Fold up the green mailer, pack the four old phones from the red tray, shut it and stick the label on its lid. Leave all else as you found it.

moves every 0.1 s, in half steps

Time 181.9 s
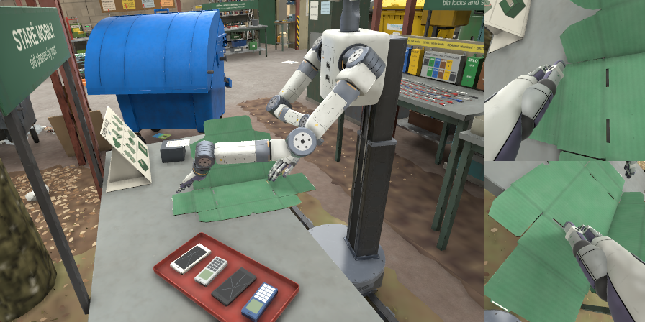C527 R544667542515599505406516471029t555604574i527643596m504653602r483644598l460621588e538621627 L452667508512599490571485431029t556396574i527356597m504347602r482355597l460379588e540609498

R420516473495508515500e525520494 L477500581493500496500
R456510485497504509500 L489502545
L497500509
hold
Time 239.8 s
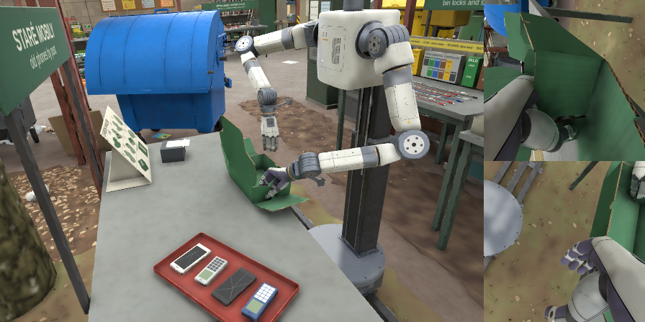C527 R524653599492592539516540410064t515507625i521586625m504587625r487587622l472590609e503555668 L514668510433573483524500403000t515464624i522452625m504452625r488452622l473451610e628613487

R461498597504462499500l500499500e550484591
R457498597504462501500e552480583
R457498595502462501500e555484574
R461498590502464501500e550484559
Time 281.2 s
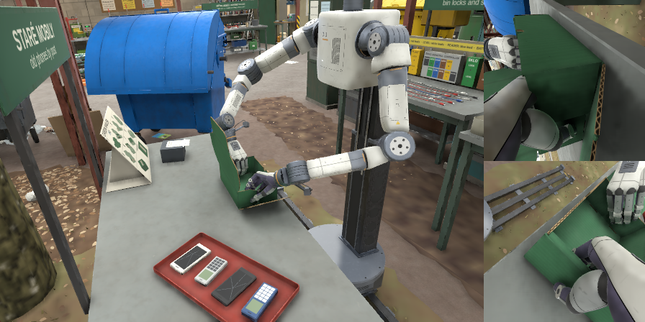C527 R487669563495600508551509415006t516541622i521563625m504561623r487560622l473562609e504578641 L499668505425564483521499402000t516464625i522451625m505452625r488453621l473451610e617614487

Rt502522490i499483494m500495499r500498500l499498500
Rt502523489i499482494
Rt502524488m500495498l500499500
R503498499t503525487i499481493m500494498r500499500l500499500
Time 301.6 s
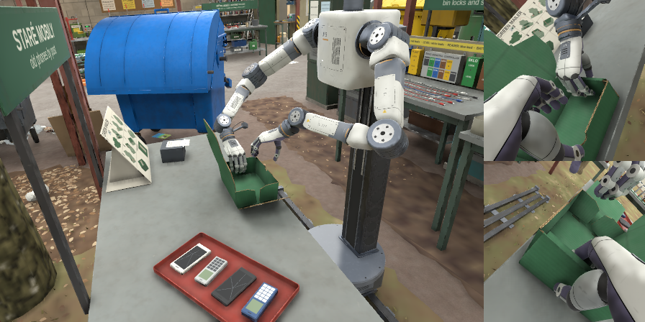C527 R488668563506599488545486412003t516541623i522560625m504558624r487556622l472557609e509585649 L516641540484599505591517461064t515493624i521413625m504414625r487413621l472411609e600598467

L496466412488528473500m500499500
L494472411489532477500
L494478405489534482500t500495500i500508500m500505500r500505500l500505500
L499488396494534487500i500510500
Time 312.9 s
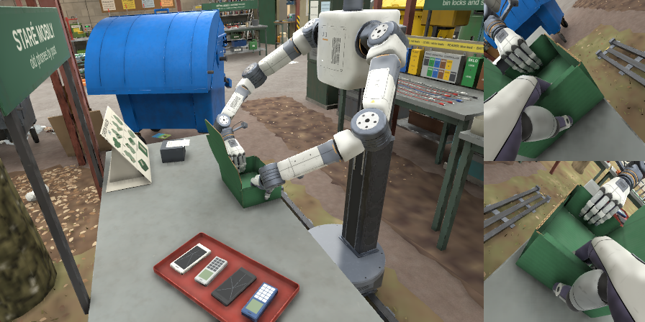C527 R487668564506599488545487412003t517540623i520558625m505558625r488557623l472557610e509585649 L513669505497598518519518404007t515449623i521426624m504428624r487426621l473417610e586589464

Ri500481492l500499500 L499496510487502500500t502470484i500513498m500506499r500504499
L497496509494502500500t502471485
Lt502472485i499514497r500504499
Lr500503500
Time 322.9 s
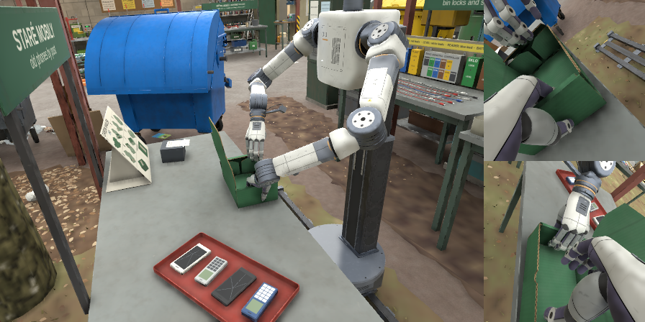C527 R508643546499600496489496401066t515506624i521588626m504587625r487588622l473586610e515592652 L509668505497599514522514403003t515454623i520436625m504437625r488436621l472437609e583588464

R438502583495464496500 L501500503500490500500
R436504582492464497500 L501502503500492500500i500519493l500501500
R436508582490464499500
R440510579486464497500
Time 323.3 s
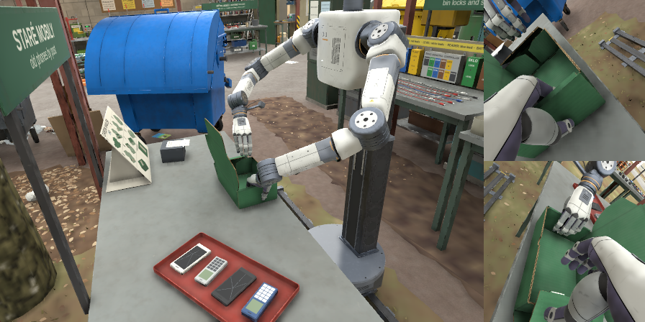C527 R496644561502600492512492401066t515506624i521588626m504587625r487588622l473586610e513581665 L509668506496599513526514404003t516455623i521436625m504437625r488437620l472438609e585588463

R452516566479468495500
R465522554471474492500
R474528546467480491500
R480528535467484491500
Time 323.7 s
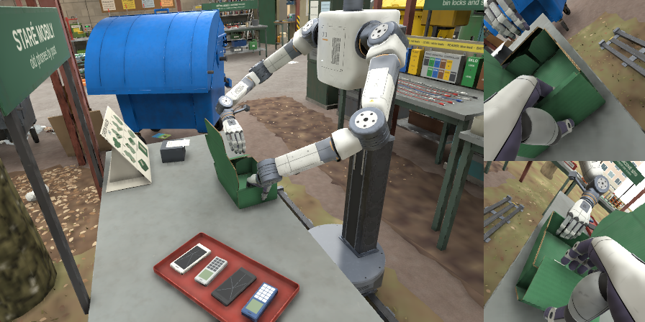C527 R488648573510596474529472408066t515506624i521588626m504587625r487588622l473586610e518585670 L509668506496599513526514404003t516455623i521436625m504437625r488437620l472438609e585588463

R485534520467484491500
R491536503471486492500
R505528474483492494500
R517512449496498499500 Lt502471485l500502500
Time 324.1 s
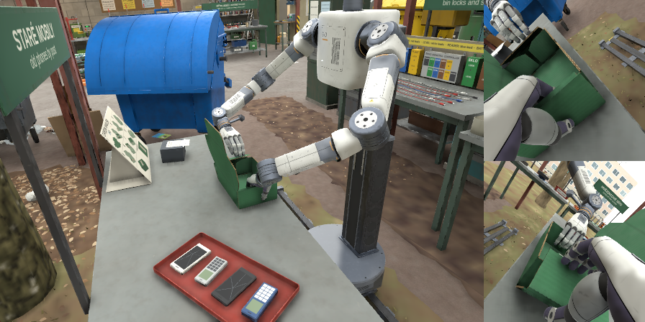C527 R487654572519588457534453419066t515506624i521588626m504587625r487588622l473586610e521593663 L509669506497599513526514404003t516455623i521436625m504437625r488437620l472438609e585588463

R522500434509500505500
R524496434516500508500
R516496453515500507500e480486485 L500500500t502471484l501500500
R508498477
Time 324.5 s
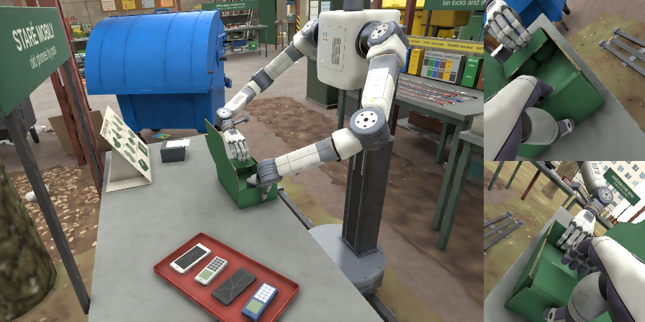C527 R491654561515592464536461415067t515505624i521588626m504587625r487588622l473586610e518593658 L509669505496599513526514404003t516455624i521436625m504437625r488437620l472439609e585588463

R503500492504500501500t500502500
R501500498
hold
hold
hold
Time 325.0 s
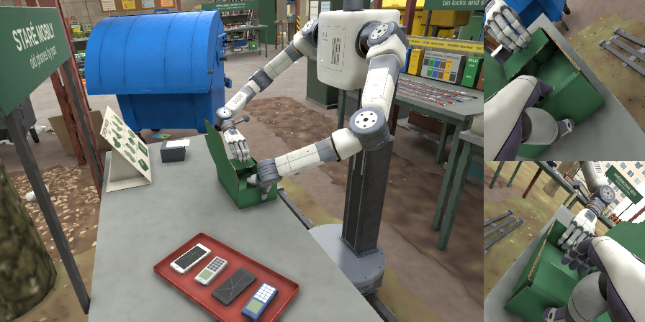C527 R491654560515593466536463415067t515505624i521588626m504587625r487588622l473586610e517592657 L509669505496599513526514404003t516455624i521436625m504437625r488437620l473438610e585588463

Rt500502500 Ll499501499
hold
L499500502
Rt500502500
hold
Rt500503500
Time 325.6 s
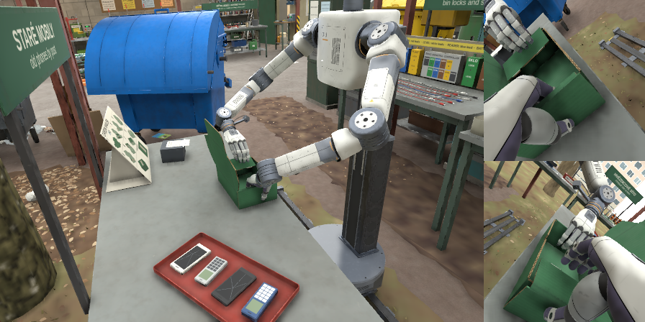C527 R491654560515593466536463415067t515506624i521588626m504587625r487588622l473586610e517592657 L509669506497599513526514404003t516455624i521436625m504437625r488437620l472439609e585588464

hold
R497504497502500501500t500501500i500496500m500495500r500495500l499500499
R492510491509502503500l499500499 Lt501472485r500502500l501501500
R487514487515502507500i500496500l499500499
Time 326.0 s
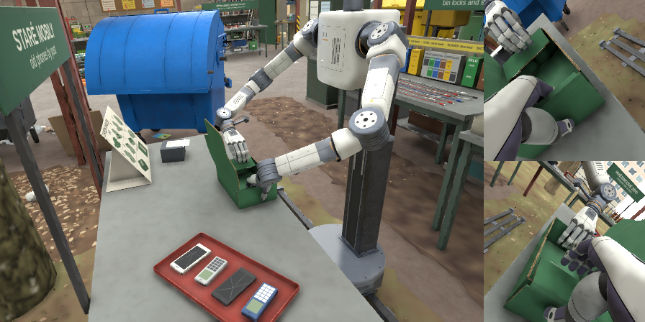C527 R490655560514594469536466413063t515506624i521585626m504584625r487584622l473584611e516592656 L509669506497599513526514404003t516455624i521436625m504437625r488437620l472439609e585588464

R486514485515500507500t500506500i500499500m500501500r500497500l499499499
R487514489515500507500t501516500i500496500m500499500l499500498
R492516493517500506500t501528497i500490499m500496499
R493518496516500508500t502535492i499484498m500492498
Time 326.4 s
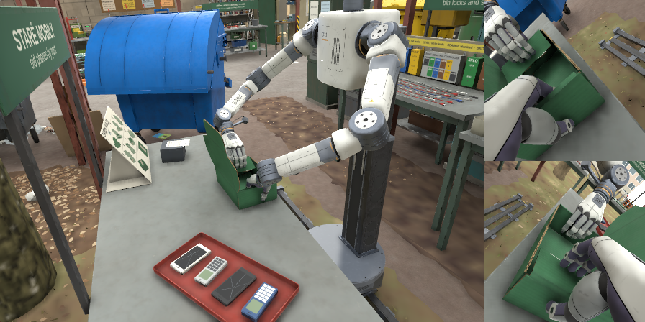C527 R487659558509598480538478410050t516516624i521580625m504582625r488581622l473581610e513590652 L509669505497599513526514404003t516455624i521436625m504438625r488438620l473439609e585588463

R496518494516500508500t501529493
R498520493517498506500t502531490i500483496m500488498r500491500l500492500
R500522494515496505500i500486497m500489499r500489500l500489500
R501526496515496507500t501525492i500488497m500489499r500489500l500489500
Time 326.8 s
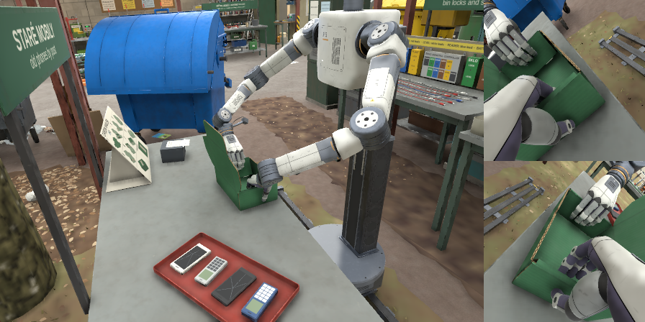C527 R485662559503600492539492408019t517532621i521563623m504569623r487574622l472576609e511587648 L510669505497599513526513404003t516456624i521437625m504439625r488439620l473440609e585588463

R505530497515496507500t501523492i500492498m500493500r500492500l500493500
R506526496511494504500t501522492i500494499m500494500r500494500l500494500
R506520496508490503500t502522492i500494499m500495500r500494500l500495500
R506518496506488502500i500494499m500495499r500495500l500495500
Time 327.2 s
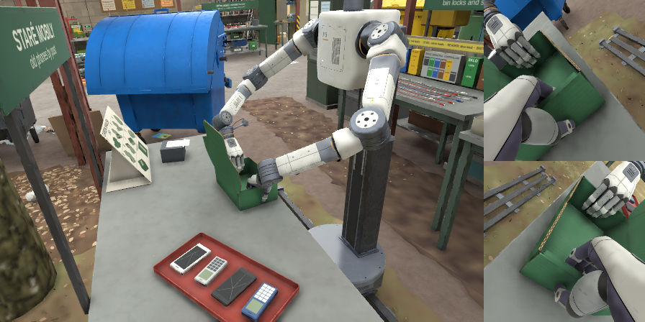C527 R484666561499600501543502410005t516539620i521558622m504561623r488565622l472567609e510587645 L510669505497599513526513404003t516456624i521437625m504439625r488439620l473440609e585588463

R505518497506490502500t502521492i500492498m500496500r500496500l500496500
R504518499506490502500t501522491i499489497m500496499r500496500l500496500
R504516501506488502500l500497500
R503516505506486502500m501496499
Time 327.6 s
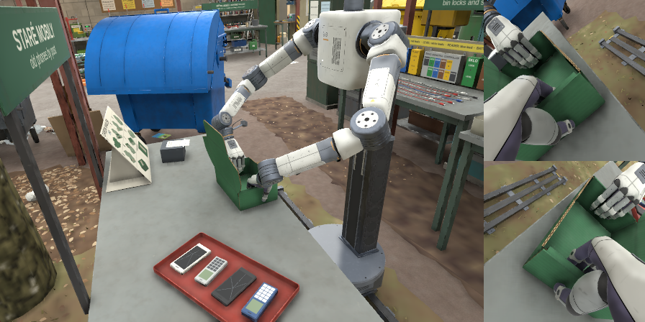C527 R484667561496600505549506413004t516540621i520559623m504558623r488560622l472562609e509586642 L510669505496599513526513404003t516456624i521437625m504439625r488439620l473440609e585588463

R502516507506486502500i500488496
R502516507504490501500i500487495
Rt501520491m500495498
R502516507503498499500
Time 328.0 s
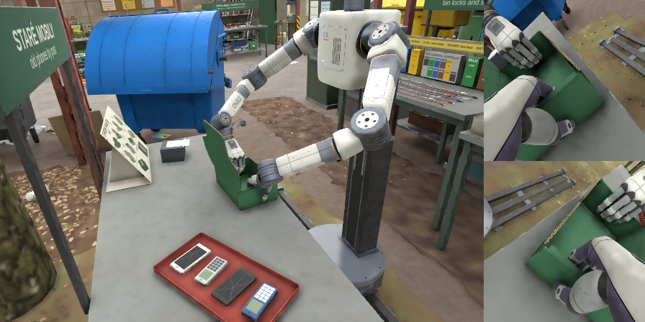C527 R484667561495600506555508417003t517541621i520560624m505558623r488560622l472562609e508586641 L510669505496599513526513404003t516456624i521437625m504439625r488439620l473440609e585588463

hold
Rt501522490i500484494m500493497r500497500l500497500 Lt500470484m501507496r500501500
hold
hold
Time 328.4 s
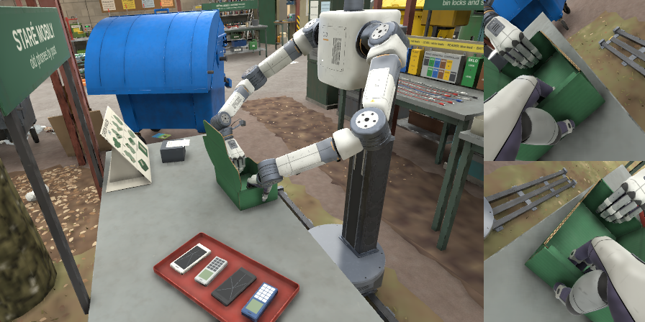C527 R484667561495600507555508417003t517540621i520559624m504558623r488558622l472559609e508586641 L510669505496599513526513404003t516456624i521437625m504439624r488439620l473440609e585588463

hold
R502516507499500497500
R504516508497502497500
R507516511493502496500e505506510 L496498507500502500500
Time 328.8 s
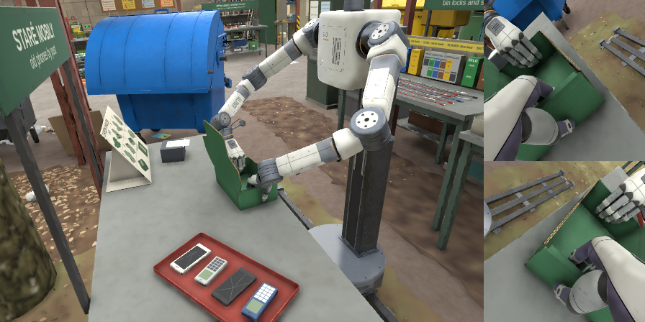C527 R484667561496600504554506416003t516540621i520559624m504558623r488557622l472559609e508586641 L510669505497599513526513404003t516456624i521437625m504439624r488440620l473440609e585588463

R509516511492502493500 L498498506500504500500
R509514510492502493500
R510514508494502494500t500522491i500485495m501492497 L497500503502504501500
R510514508494502494500 L497500503502506501500
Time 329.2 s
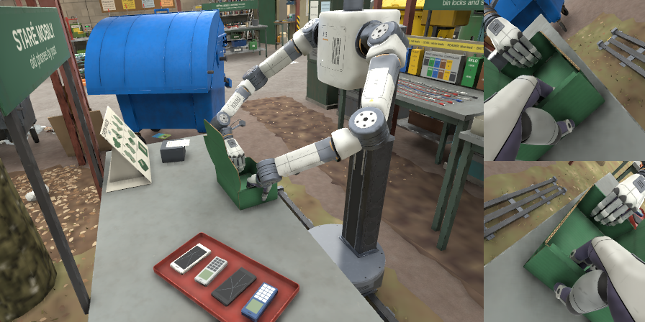C527 R485667562500600498552499415003t516540622i520559624m504558623r488557622l472559609e509587644 L510669505497599513524514404003t516456624i521436625m504438624r488440620l473440609e585588464

R512514508492502493500 Lt499471484r500502500
R512514508492502493500 L499500504500504500500
R512514508492502493500 L499500504500504500500
R512514508492502493500m500492495 L497498501500504500500
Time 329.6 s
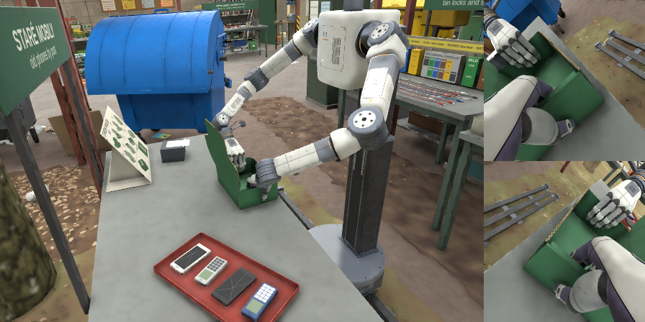C527 R486667563503600493551492414003t516540622i520559624m505558623r488557622l472559609e511588646 L510669505497599513522513403003t516456624i521436625m504438624r488440621l473440609e584588464

R513514506492502493500 L497498501
R511514506494500494500
R509512503497500497500 L499500502502502501500
R508512503t500521491m501491495r500497499
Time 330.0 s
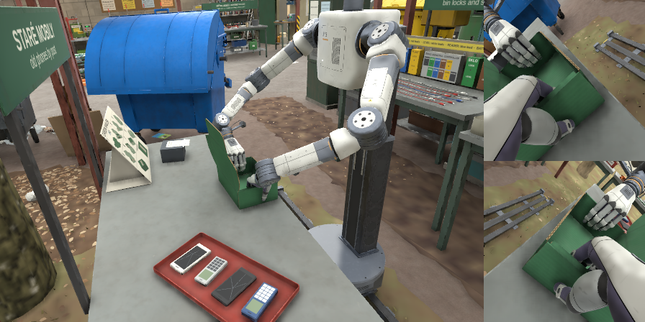C527 R487667563506599488549487414003t516541622i520559625m504558623r487557622l472559609e513590648 L510669505497599513520514403003t516456624i521436625m504438624r488440621l473440609e584588464

hold
Lt499472485m500508497r500503499
Rm500490495r500499499
hold
Lt499485493i500509497m500504498r500501500
Rt500520491m500490494r501497498 Lt500499500i500500501m501500500r500499500
Lt500502500i500498500m500498500r500497500l500498500
Rr501496498 Lt500504500i500496500m500496500r500495500l500495500
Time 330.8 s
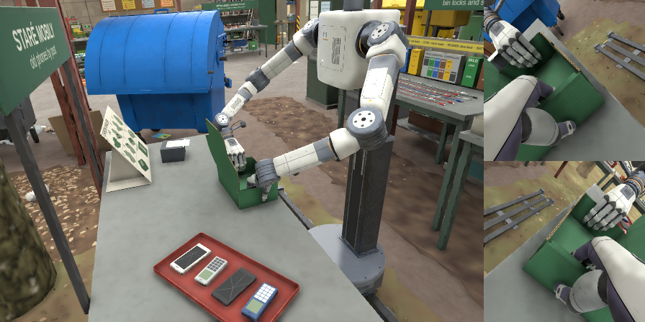C527 R487667563506599488549487414003t516541622i520559624m504558623r488557621l472559609e513590648 L510668505497599514520514403007t516458625i521435626m505438625r488439621l473439609e584588464

Lt499515500i500491500m500490500r500491500l500491500
Lt499517499i500491500m500492500r500495501
Li500497500m500497501r500497501
Lt500505500i500504500m500503501
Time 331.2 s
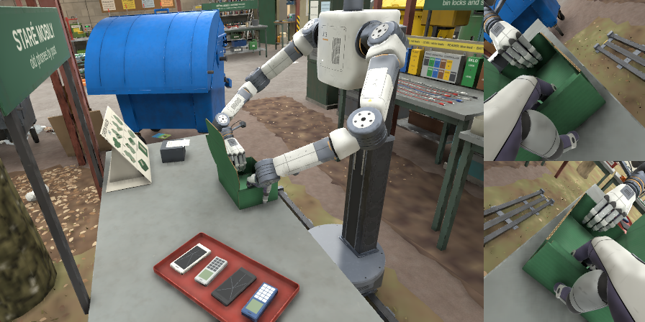C527 R487667563506599488549487414003t516541622i520559625m504558623r488556621l472559609e513590648 L509668506497599514520514403031t515474624i521426625m504429625r488432622l473431609e584588464

L498478499t500512501i500494500m500492501r500489500l500490500
L498434499t500511501i500492500m500489500l500487500e509464467
L501408504498494499500t500510500r500489500l500489500
L509412518498484499500
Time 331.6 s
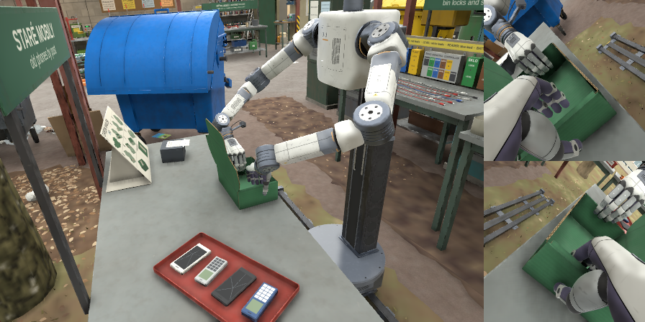C527 R487667563506599488549487414003t516541622i520559624m504558623r488556621l472559609e513590648 L510655506497599513523513404050t515486625i521421626m504420626r488421622l473418609e586582459

Rt500519492m501489494r500497499 L514434532500474500500i500499500
L518460542501466498500
L520480547499464497500
L521486549499462497500
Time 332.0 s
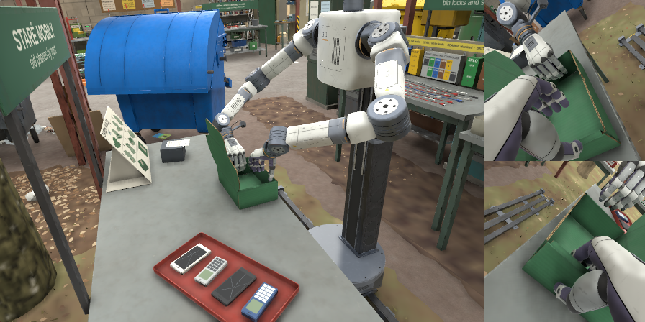C527 R487667563506599488549487414003t516540622i520559624m504558623r487556621l472559609e513590648 L513647515495599510546512412052t515487624i521420626m504419626r488419622l473418609e593577453

L521486549500462500500
L523486550500462500500
L524486554500462500500
Rm501489493 L521488558500462500500
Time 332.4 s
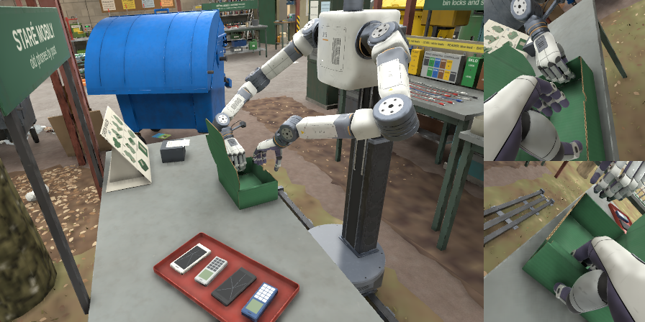C527 R487667563506599488549487414003t516540622i520559624m504557623r487556621l472559609e513590648 L518644525492599508565511425052t515487624i521420626m504419626r488419622l473418609e597576452

L519490561501460503500
L514492564503460505500
L507496568506462508500
L500500570506464513500
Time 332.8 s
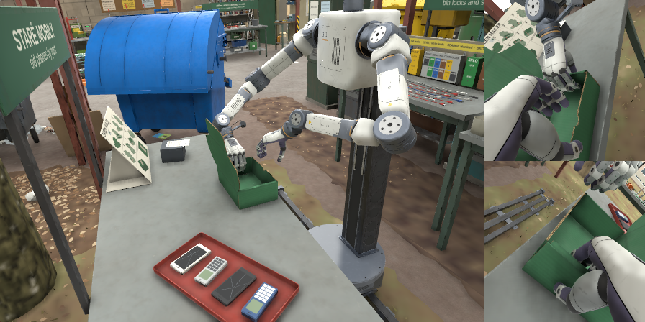C527 R487667563506599488549487414003t516540622i520559624m504557623r487556621l472559609e513590648 L521642539487599508583515447052t515487624i521420626m504419626r488419622l473418609e601590459

L493504571507466517500
L485508571508468522500
Rm501488493 L477514568509472524500
L473520569510474527500
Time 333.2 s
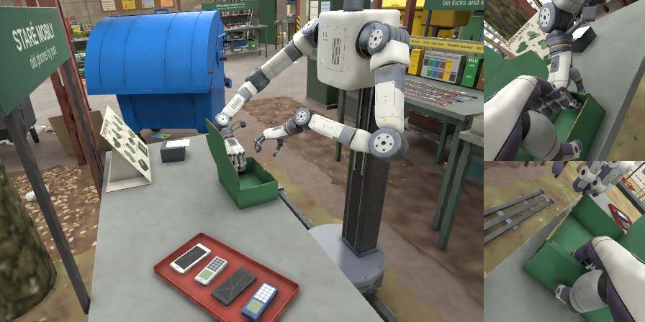C527 R487667563506599488549487414003t516540622i520559624m505557623r487556621l472559609e513590648 L517644555469595509590532471052t515487624i521420626m504419626r488419622l473418609e607608478

L461530565508478526500e526560604
L443542557507482523500e507548604
L444538540504488518500e497530579
L468522519
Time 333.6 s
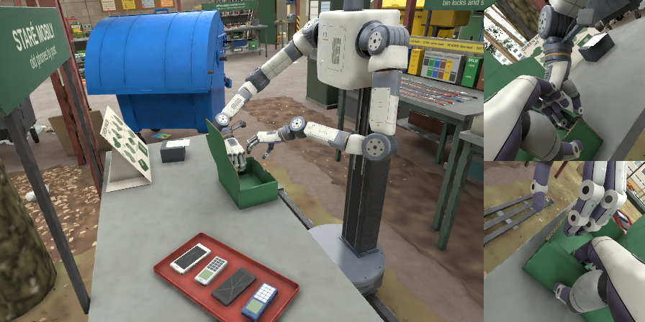C527 R487667563506599488549486414003t516540622i520559624m505557623r487556621l472559609e513590648 L506650566454589509587546483052t515487624i521420626m504419626r488419622l473418609e609619498

hold
hold
hold
hold
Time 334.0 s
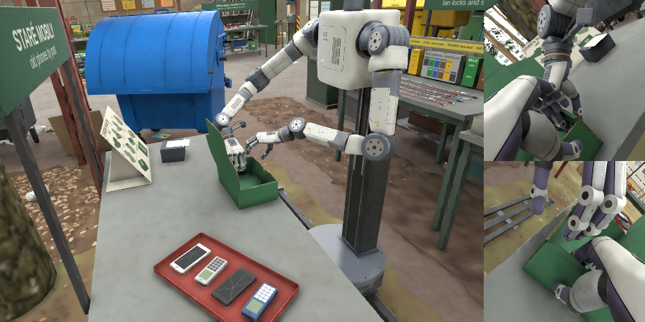C527 R487667563506599488549487414003t516540622i520559624m505557622r487556621l472559609e513590648 L506651566454588509587547483052t515487624i521420626m504419626r488419622l473418609e609619499

L500512506
R504510501 L503522509
R502508501 L503526509
R500506500 L501524503
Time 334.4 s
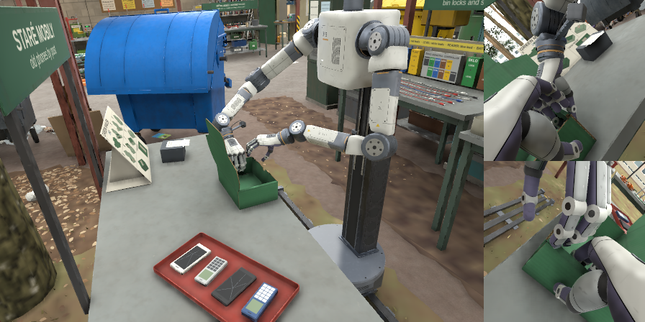C527 R487667563506599488549487414003t516540622i520559624m506557623r487556621l472559609e512590647 L506655567454588509587547483052t515487624i521420626m504419626r488419622l473418609e610620501

L498520499
R500506500 L498518499
L498516499
hold
